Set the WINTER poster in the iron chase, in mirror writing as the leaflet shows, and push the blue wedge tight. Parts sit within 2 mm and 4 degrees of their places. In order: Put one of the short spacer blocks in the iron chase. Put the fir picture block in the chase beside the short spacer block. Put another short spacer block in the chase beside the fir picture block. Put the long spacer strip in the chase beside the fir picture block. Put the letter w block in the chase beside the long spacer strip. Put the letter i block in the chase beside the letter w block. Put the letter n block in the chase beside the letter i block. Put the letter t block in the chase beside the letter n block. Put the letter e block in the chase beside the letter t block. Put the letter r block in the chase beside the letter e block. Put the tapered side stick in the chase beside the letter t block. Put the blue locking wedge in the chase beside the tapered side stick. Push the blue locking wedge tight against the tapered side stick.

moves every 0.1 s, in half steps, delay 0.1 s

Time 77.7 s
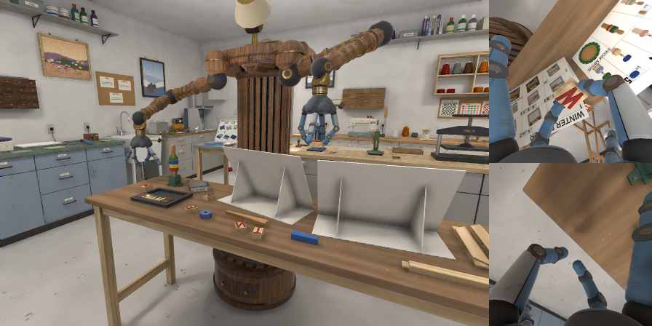C512 R344582644500600499454499411019t500480679i645500659m500519679r354500657e371474738 L574529509499600495589499455046t500533679i631500668m500467679r364500666e656416560

R496496526e496468501 L376492491500480502500
Re497490497 L376494493500480502500
L375492497500480502500
L374490499500480502500
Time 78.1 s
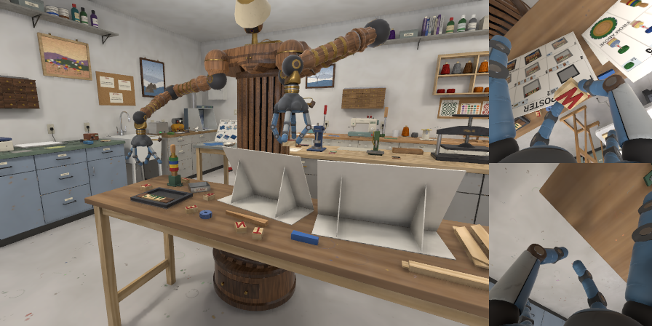C512 R343581651500600500454500411019t500480679i645500659m500519679r354500657e372467741 L546528506499600495595499470046t500533679i631500668m500467679r364500666e639420538

L375492503500480502500e389506426
L378492510500480502500e380504435
L378490518500480502500e382506443
L378490525500480502500e380508451
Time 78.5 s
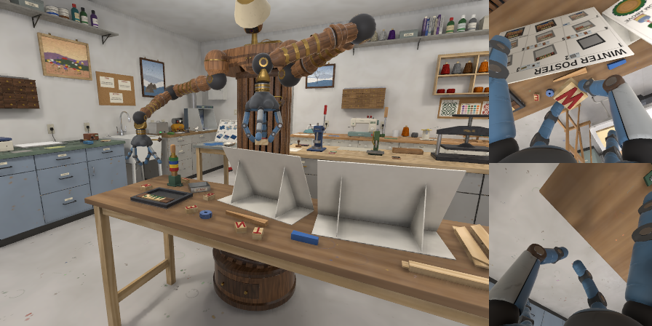C512 R343581651500600500454500411019t500480679i645500659m500519679r354500657e372467742 L517526506500600495599499486046t500533679i631500668m500467679r364500666e615421521

L381492532500480502500e380510459
L383492538500480502500e378508469
L387492546500480502500e378504477
L390492552500480502500e378504485
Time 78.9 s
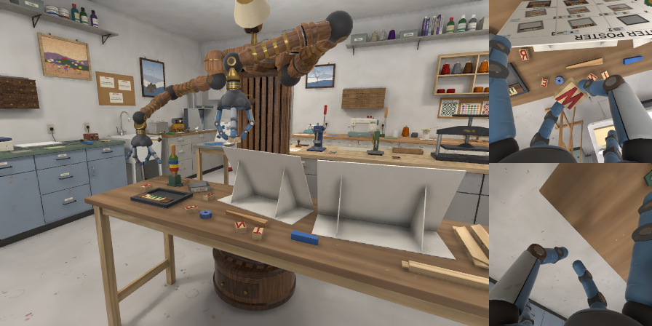C512 R342582651500600500454500411019t500480679i645500659m500519679r354500657e372467742 L490525512501600495600499502046t500533679i631500668m500467679r364500666e589422512

L392492559500480502500e380506492
L393492564500480502500e381510499
L394492566500480502500e379508506
L396492567500480502500e379508515
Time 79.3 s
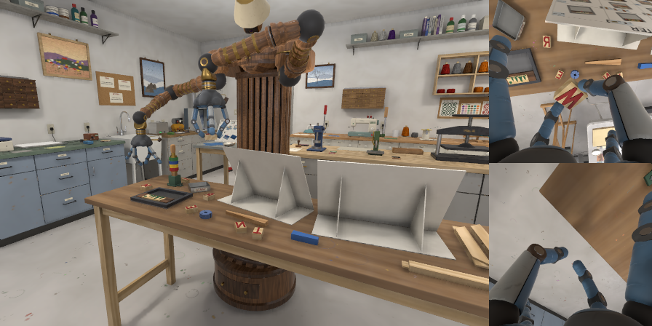C512 R342582651500600500454500411019t500480679i645500659m500519679r354500657e372467742 L464523525502600495598499519046t500533679i631500668m500467679r364500666e562423509

L396492567500480502500e381510521
L396492567500480502500e383510528
L396490567500480502500e386510535
L396490567500482502500e386516541
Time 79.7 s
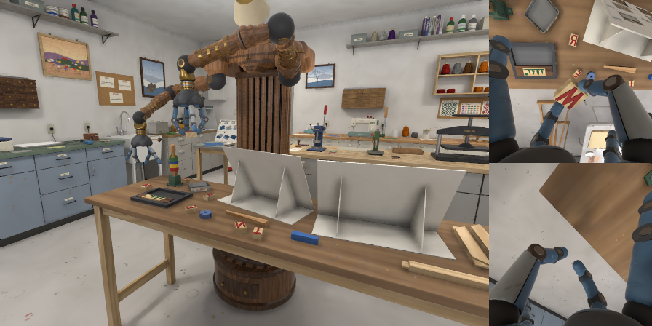C512 R342582651500600500454500411019t500480679i645500659m500519679r354500657e372467742 L440522539503600495594499534046t500533679i631500668m500467679r364500666e535424514

L396494567500480502500e389518548
L396500567499478504500e391520555
L398512567499478504500e392528561
L401528564500476502500e396536567
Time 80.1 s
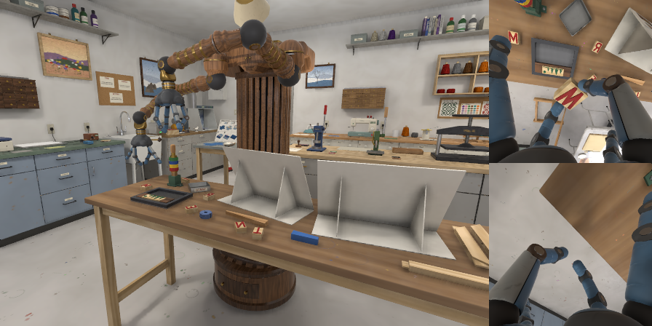C512 R342582651500600500454500411019t500480679i645500659m500519679r354500657e372467742 L416521553504600496587499549046t500533679i631500668m500467679r364500666e510427524

L412554556500474502500e405550567
L424576549499472504500e416568561
L443598537501472504500e438572550
L463612526500474506500e455578538
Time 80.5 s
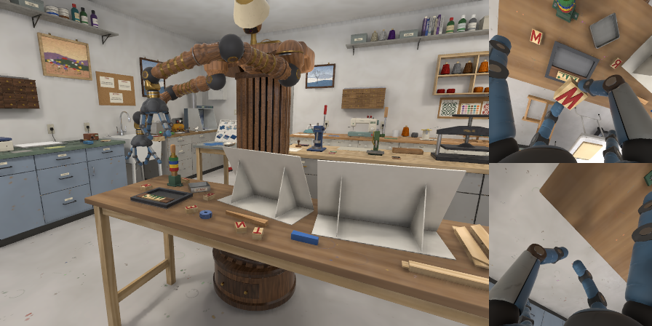C512 R342582651500600500454500411019t500480679i645500659m500519679r354500657e372467742 L395533566505600497575498566046t500533679i631500668m500467679r364500666e489438538

L480620514500476506500e471582526
L495624505500478506500e478582521
L502626499501480504500e487580519
L504626499501480504500e493578521
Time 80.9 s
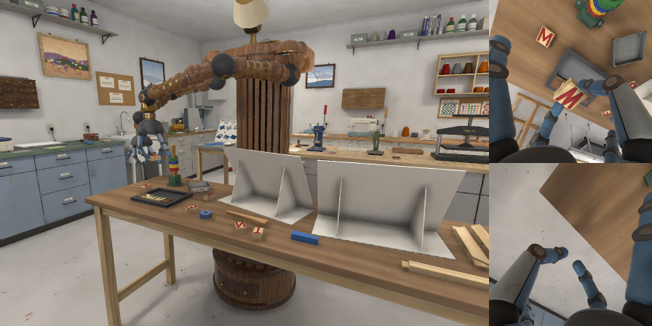C512 R343581651500600500454500411019t500480679i645500659m500519679r354500657e372467742 L389559570504600498561499579046t500533679i631500668m500467679r364500666e482454545

L505616497501482504500e492576523
L507600498501484504500e495568521
L507574498499488504500e498552518
L505546497499494504500e498534514
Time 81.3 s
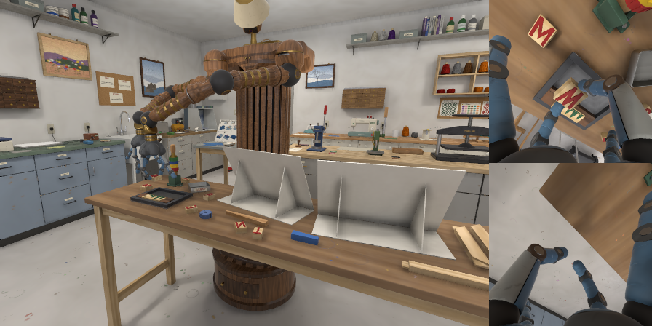C512 R342582651500600500454500411019t500480679i645500659m500519679r354500657e372467742 L389584570503600500549498587046t500533679i631500668m500467679r364500666e480470549

L505522497499498504500
hold
hold
hold
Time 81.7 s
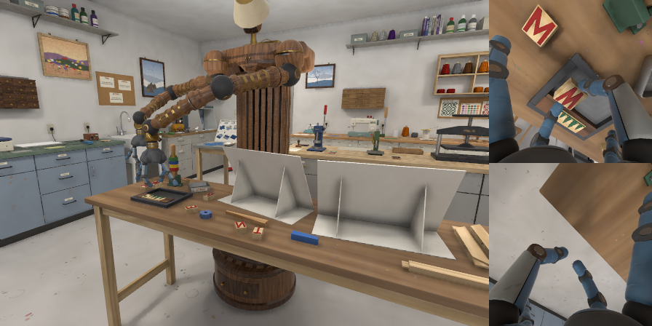C512 R343581651500600500454500411019t500480679i645500659m500519679r354500657e372467742 L389591569501600500546500589046t500533679i631500668m500467679r364500666e480474550

hold
L504498501
R504498499 L506498501
L506498500
hold
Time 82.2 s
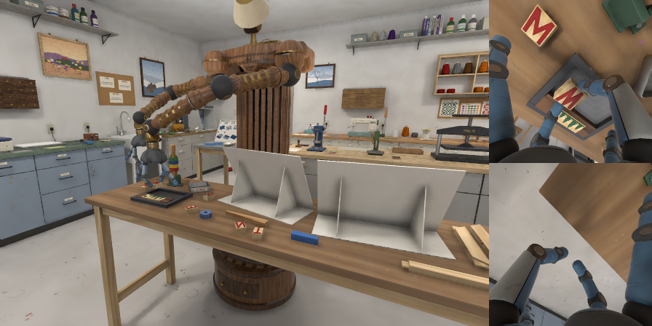C512 R343582651500600500454500411019t500480679i645500659m500519679r354500657e372467742 L389591569501600499546500589046t500533679i631500668m500467679r364500666e480474550

R504496501
hold
L504500501500498500500
L502514500i501500500
L499530498t500497499
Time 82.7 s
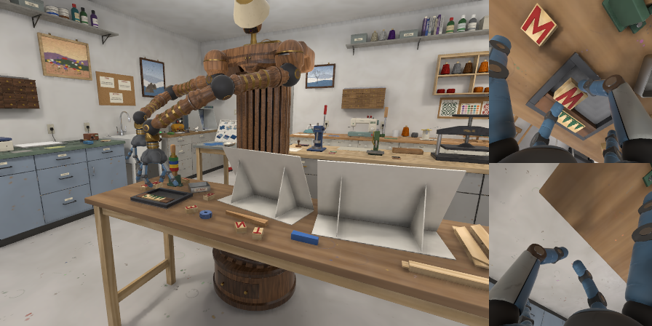C512 R343581651500600500454500411019t500480679i645500659m500519679r354500657e372467742 L389591569501600500546500589046t500533679i631500668m500467679r364500666e481474550

L500540498i502500499r497500498
L502538500
L499524504i502500499m500504498
L495508505t500498499i501500499m500503499
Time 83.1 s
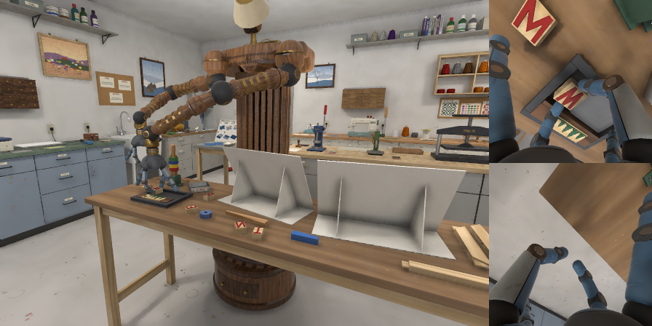C512 R343581651500600500454500411019t500480679i645500659m500519679r354500657e372467742 L389599569502600500546499589046t500534679i633500667m500468679r362500665e480481553

L495498503t500499500i499500500m500501500r501500500
Lt500501500m500499500r501500501
Lt500501500m500499500
Lt500502500m500498500
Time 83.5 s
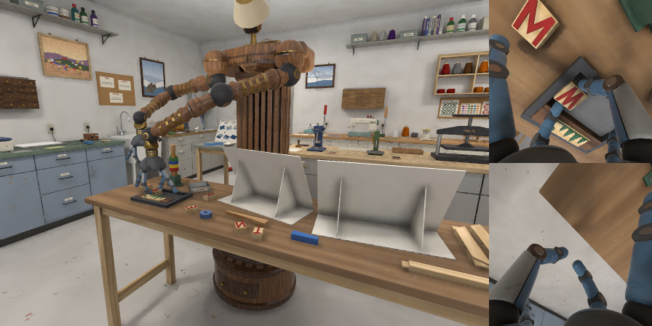C512 R343581651500600500454500411019t500480679i645500659m500519679r354500657e372467742 L388601569502600500546500589048t500534679i633500667m500467679r362500664e479482555

Lt500503500m500498500
Lt500504500i502500499m500495500r499500499
Li507500495r496500496
L504498501i509500494m500496500r494500495
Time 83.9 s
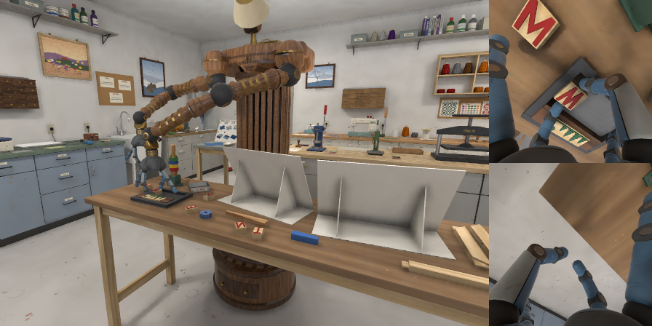C512 R343581651500600500454500411019t500480679i645500659m500519679r354500657e372467742 L387601569501600500546500589053t500538679i634500667m500465679r362500665e479482555

Li509500493m500496500r495500496
L504498501t500501500i506500495r495500496
L506492501492498506500m500496501r495500495e497484497
L510488502483500510500i504500496m500496501e496468491
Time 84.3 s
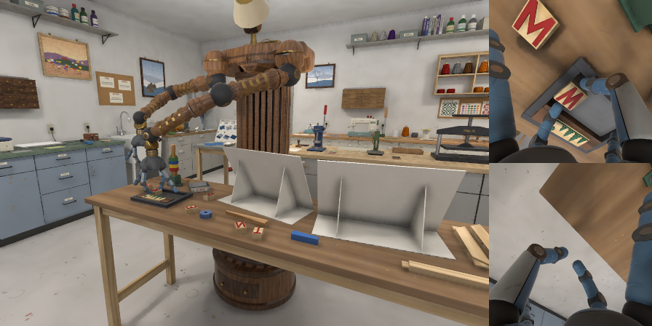C512 R343581651500600500454500411019t500480679i645500659m500519679r354500657e372467742 L388601569501600500546500589055t500538679i643500661m500463678r358500661e479482555

L512486503481500512500m500499501r496500496e496468491
L508486500483500510500i505500496m500501500e494474499
L492490483490500506500i503500497e491490510
L479496470i503500497
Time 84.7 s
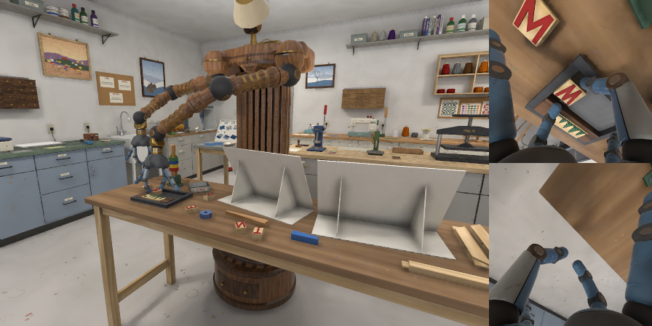C512 R343581651500600500454500411019t500480679i645500659m500519679r354500657e372467742 L389599569494599488545514588059t500539679i643500661m500460679r358500661e479474552

L482500475500500500500r495500496
L491498487
L498498493r497500497
L501496496
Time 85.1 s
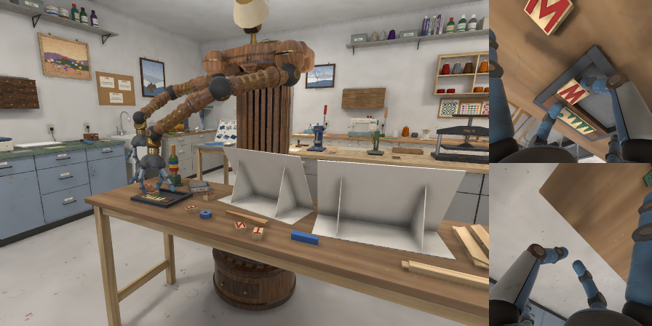C512 R343581651500600500454500411019t500480679i645500659m500519679r354500657e372467742 L384598564493599485545516588059t500539679i646500657m500461679r355500658e478475554

L505496503
L508498510
L506498510
hold
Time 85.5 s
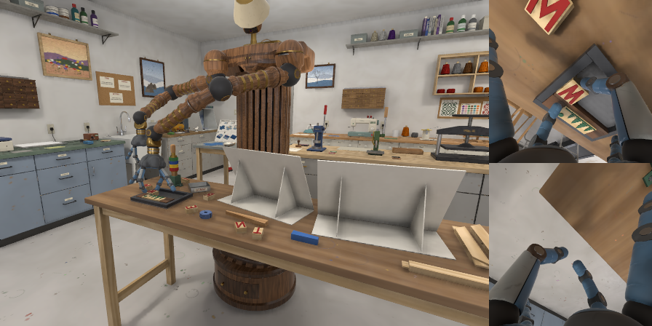C512 R343581651500600500454500411019t500480679i645500659m500519679r354500657e372467742 L385598564493599485545517588059t500539679i646500657m500461679r354500657e478475553

L504498501
hold
R506498500t500497500m500503500 L504494501
R525500500500498500500t500492500m500509500 L504476499505502497500
R548500500500494500500t500490500m500511501e495484497 L508456494512500495500t500502500m500498500
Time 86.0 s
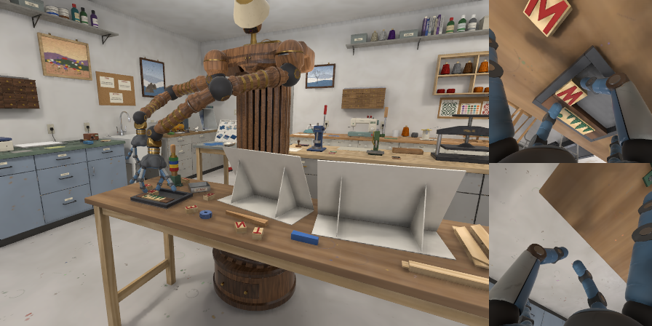C512 R343581651500600500454500411020t500480679i645500659m500520678r354500657e372467742 L385598565493599485545517588059t500539679i646500657m500461679r354500657e478475553

R577502497500490500500e493476496 L527450476511496497500
R600502495500486500500m500504500e488466489 L552456458507490498500e537466445
R617504495500486500500e490478491 L575472439505486497500e552470435
R624504499500484500500e497504495 L591488424505484497500e568478428
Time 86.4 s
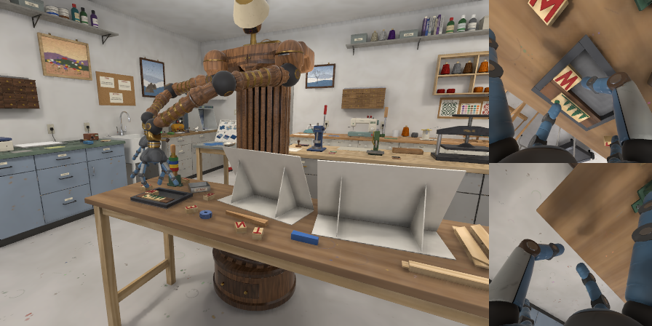C512 R358582650500600500461499408040t500470679i645500659m500530679r354500657e371462741 L391589560495600491542510590062t500541679i646500657m500459679r354500657e484469544

R627506497500484498500e486500482 L597498417502484499500e572486429
R627506497500484498500e479500470 L597496419502484499500e574486434
R627508495500484498500e486526474 L597498419502484499500e578488437
R626508493500484498500 L597498417502484499500e578488445
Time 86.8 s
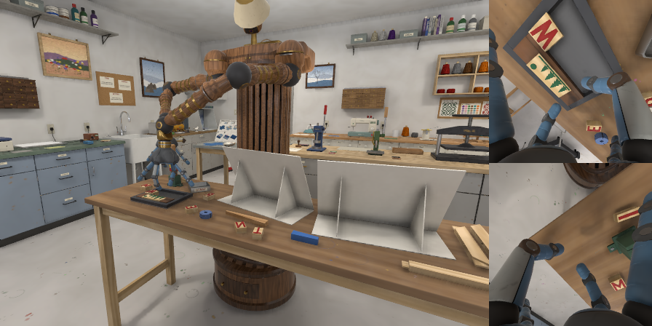C512 R386584649499600500472500404041t500470679i645500659m500530679r354500657e369462738 L411587543497600493531508595063t500541679i646500657m500459679r354500657e501463528

R619506477498482501500 L597496417503484497500e578488452
R606504455495480505500 L597496417503484497500e584488455
R573504432487480511500 L599500420502484499500e585492460
R537504421479484517500 L597498419502484499500e587488464
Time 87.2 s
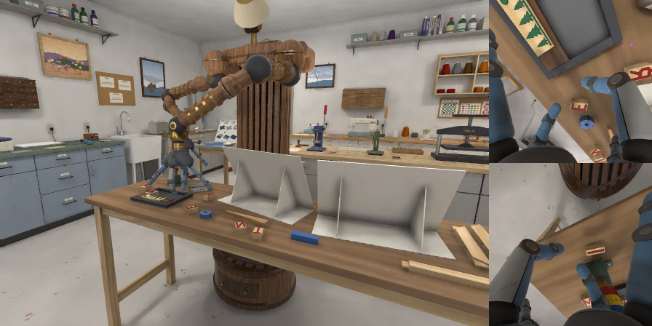C512 R411585644498600497486497401041t500470679i645500659m500530679r354500657e367477731 L433587525498600494520506598063t500541679i646500657m500459679r354500657e521459516

R515502434482488516500 L597496419502484499500e584488470
R505500458487492511500 L597498419502484499500e585494474
R501498480 L597498419502484499500e586494479
R501496494 L597496419502486499500e581492483
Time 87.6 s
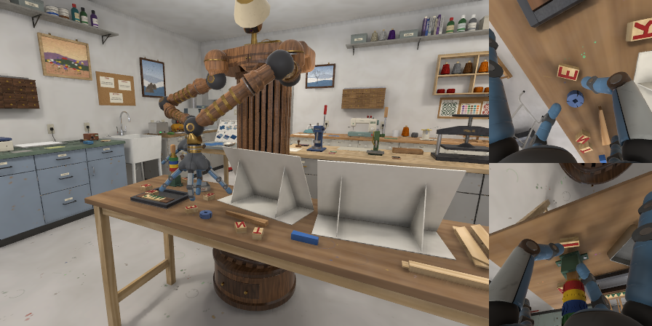C512 R416586629488598484497484401041t500470679i645500659m500530679r354500657e366489722 L454587507499600496507504600063t500541679i646500657m500459679r354500657e541457509

R500498500498500501500 L597496419502486500500e578496487
L597498417502484500500e577498491
L597498417502484499500
L596498421502484499500
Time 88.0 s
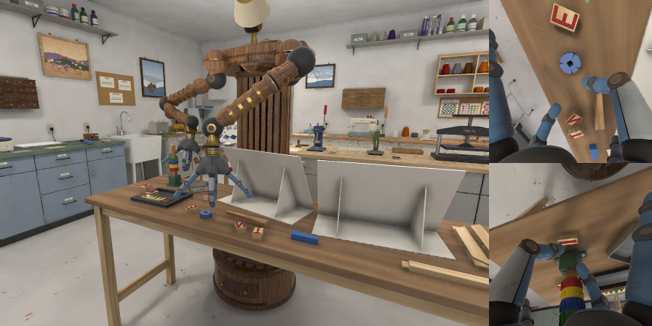C512 R416586629487598482497482402041t500470679i645500659m500530679r354500657e366489722 L473586492499600497498503600063t500541679i646500657m500459679r354500657e559454506

L589498428502486500500e560506499
L576498437502488500500e549500502
L557496455500490500500
L538498471500492500500
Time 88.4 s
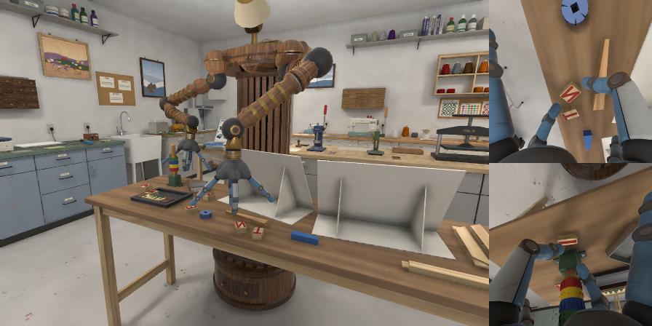C512 R416586628487598482497482402041t500470679i645500659m500530679r354500657e366489722 L495586474499600500485500599063t500541679i646500657m500459679r354500657e574455506

L520500486
hold
hold
hold
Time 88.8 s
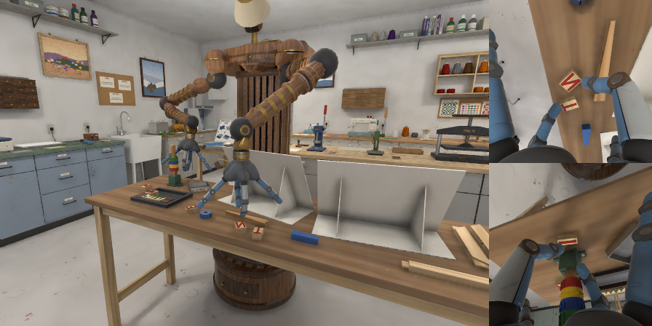C512 R416586628487598482497482402041t500470679i645500659m500530679r354500657e366488722 L500586469499600500482500598063t500541679i646500657m500459679r354500657e578456506

hold
hold
L500500502
hold
hold
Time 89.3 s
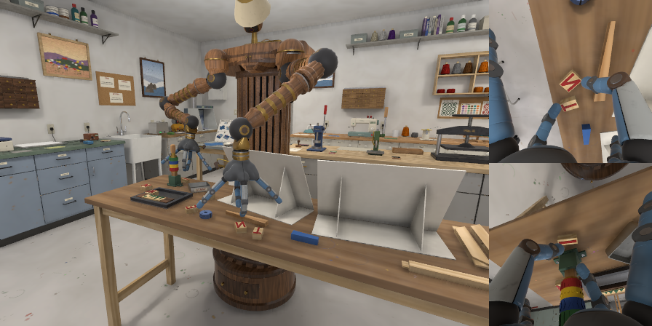C512 R416586628487598482497482402041t500470679i645500659m500530679r354500657e366488722 L500586469499600500482500598063t500541679i646500657m500459679r354500657e578456506

hold
R502522500t500501500m500499500
R502544500500502500500
R502554500
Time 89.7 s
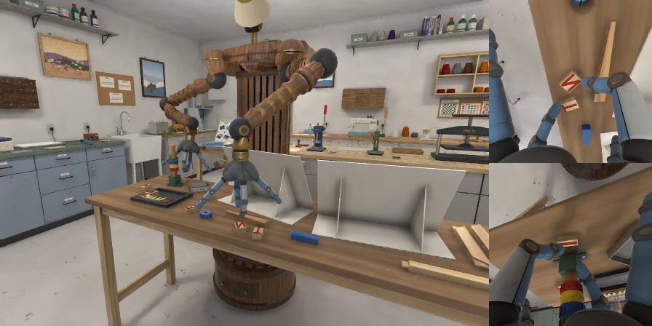C512 R416589628487598482497482402040t500470679i645500659m500530679r354500657e367489722 L499586469499600500482500598063t500541679i646500657m500459679r354500657e578456506

R500554500
R502550500
R502538500
R504520501e509518498
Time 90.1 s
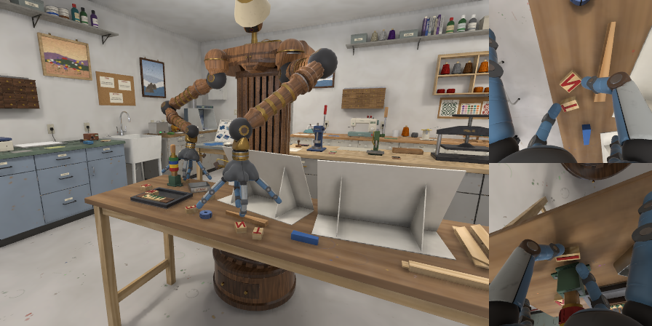C512 R416601628487598483496482402039t500471679i645500659m500529679r354500657e369496721 L499586469499600500482500598063t500541679i646500657m500459679r354500657e578456506

R502504500
hold
Rt500502500m500498500
Rt500508500m500492500
Rt500511500m500489500
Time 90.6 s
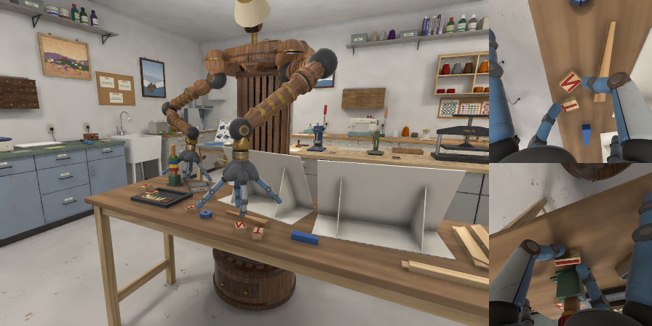C512 R416602628487598483496482402038t500472679i645500659m500529679r354500657e370498721 L499586469499600500482500598063t500541679i646500657m500459679r354500657e578456506

Rt500511500m500488500
Rt500502499i501500499m500496498r501500501
Rt500503498i498500502m500495497r506500505
Rt500504498i496500503m500495497r507500506
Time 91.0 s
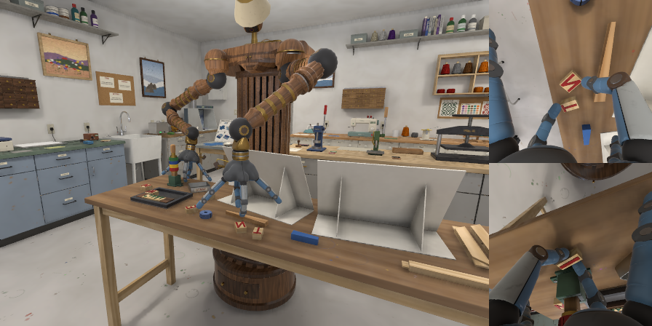C512 R416603628487598482496482402016t500483679i645500659m500518679r354500657e370498722 L499586469499600500482500598063t500541679i646500657m500459679r354500657e578456506

Ri496500504m500496499r508500506
Ri497500502r508500506
Ri499500500r507500505
Ri498500501
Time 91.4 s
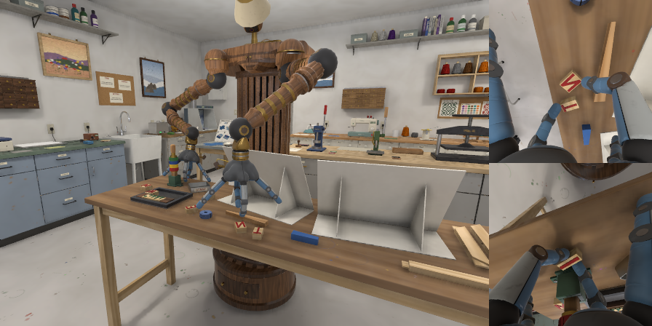C512 R416603628487598482496482402015t500484678i639500664m500518678r363500665e370498722 L499586469499600500482500598063t500541679i646500657m500459679r354500657e578456506

Ri494500504r503500502
hold
R501500502
hold
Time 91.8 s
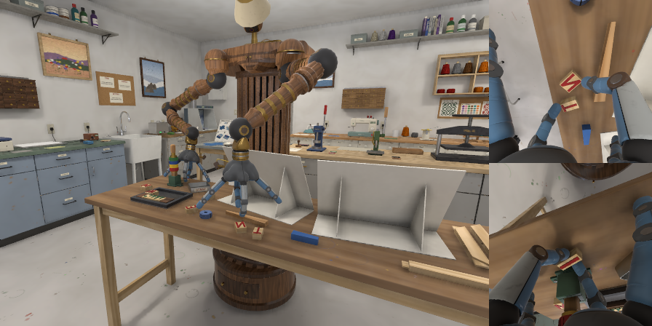C512 R416603628487598482496482402015t500484678i634500667m500518678r368500668e370498722 L499586469499600500482500598063t500541679i646500657m500459679r354500657e578456506

hold
hold
R500478500
R499454504
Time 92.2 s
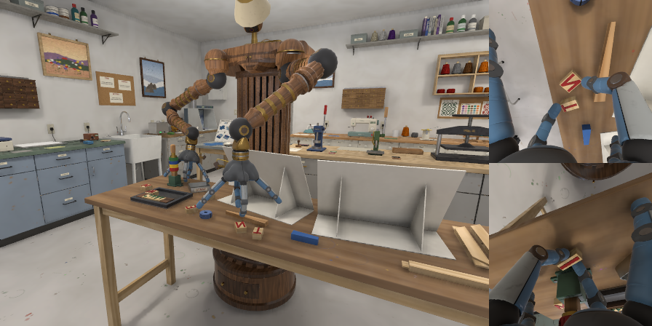C512 R416603628487598482496482402015t500484678i632500668m500518678r368500668e370498722 L499586469499600500482500598063t500541679i646500657m500459679r354500657e578456506

R487434517500498500500
R470428536502492500500
R444450556500486500500
R419480566500482500500
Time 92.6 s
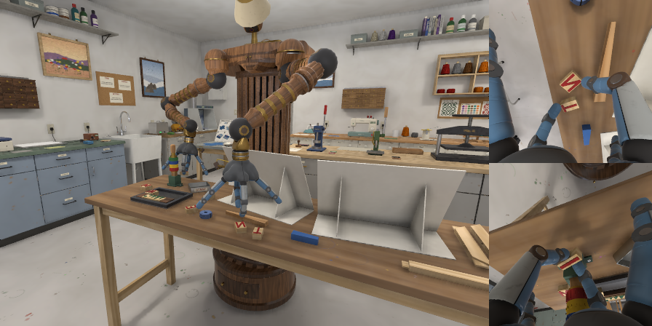C512 R412590632487598483499482402015t500484678i632500668m500518678r368500668e367486726 L499586469499600500482500598063t500541679i646500657m500459679r354500657e578456506

R397496546500480500500
R385500514500480500500
R388502492502482500500
R405506484504484499500
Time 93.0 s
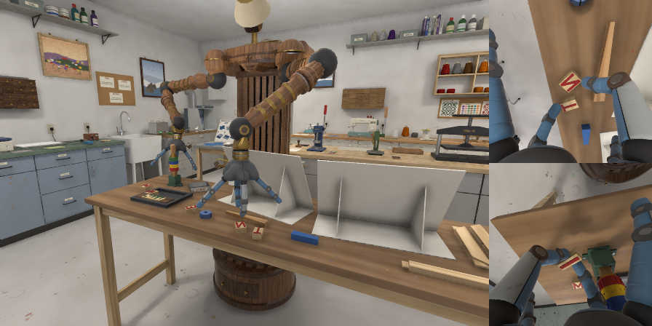C512 R391588641490598481513482402015t500484678i632500668m501518678r368500668e364459732 L500586470499600500482500598063t500541679i646500657m500459679r354500657e578456506

R443514488512492503500
R481518495519500505500
R500512500515502506500
hold
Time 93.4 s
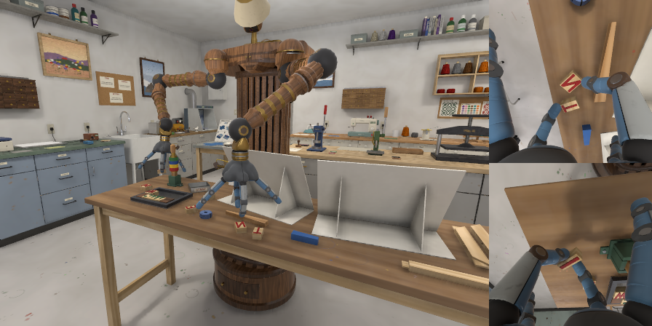C512 R377591638490599487520489403015t500484678i632500668m500518678r368500668e357451718 L499586469500600500482500598063t500541679i646500657m500459679r354500657e578456506

hold
hold
hold
hold
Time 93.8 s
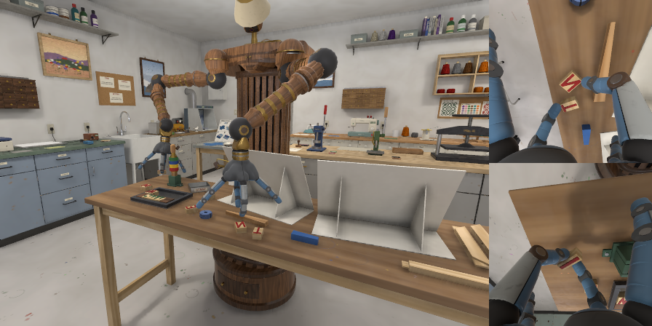C512 R377592638488599491520494402015t500484678i632500668m500518678r368500668e356452716 L499586470499600500482500598063t500541679i646500657m500459679r354500657e578456506

hold
R504500499
hold
hold
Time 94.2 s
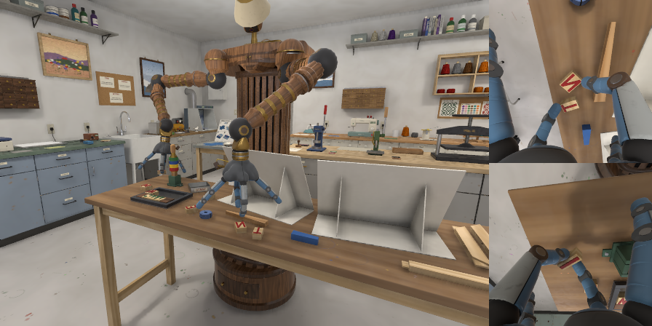C512 R377592638488599491520494402015t500484678i632500668m500518678r368500668e356452716 L499586469499600500482500598063t500541679i646500657m500459679r354500657e578456506

hold
R501516502
R503534503
R503540503500500502500
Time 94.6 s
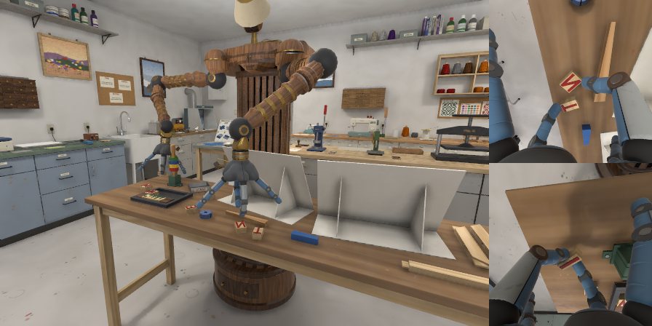C512 R377593638488599491520494402015t500484678i632500668m500518678r368500668e356454716 L499586469499600500482500598063t500541679i646500657m500459679r354500657e578456506

R503538503e500538492
R501528502e499526489
R502518500500500502500m499497499e499520489
Rt500501500m500499500
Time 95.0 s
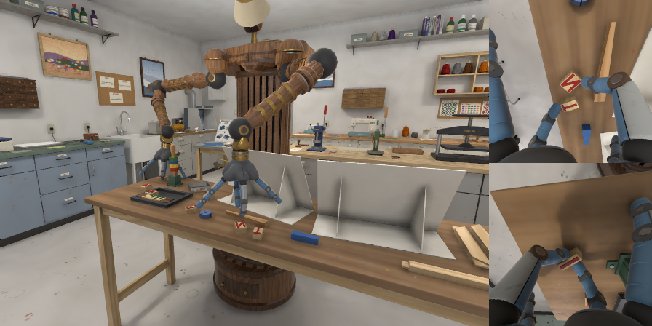C512 R377602638488599491520494402015t500484678i632500668m500518678r368500668e357461715 L499586469499600500482500598063t500541679i646500657m500459679r354500657e578456506

R504500501t500499500m500501500
Rt500498500
Rt500498499m500502499
Rt500497500m500503500
